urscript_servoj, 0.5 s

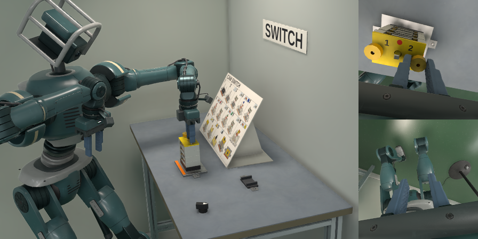R joints 111 41 -89 128 -58 92 -92, 276 -120 1023, -17 -1 -99, 0 -100 1, 33. L joints 89 63 -83 120 92 -95 -73, 389 256 940, 0 0 -100, 77 -64 0, 25. Torso joints 347. Base. Camera 1269 -998 1586, -56 75 -35, 82 57 -7
servoj([1.9430, 0.7155, -1.5579, 2.2354, -1.0203, 1.6116, -1.6089]) # right
rq_move(178) # right
servoj([1.5465, 1.0932, -1.4504, 2.0896, 1.6068, -1.6636, -1.2670]) # left
rq_move(196) # left
set_torso([0.347])
set_base([0.000, 0.000, 0.0000])

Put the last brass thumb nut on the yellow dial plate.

servoj([1.5554, 1.0942, -1.4832, 2.0901, 1.5988, -1.6400, -1.3288]) # left
rq_move(254) # left
set_base([0.000, 0.000, 0.0001])
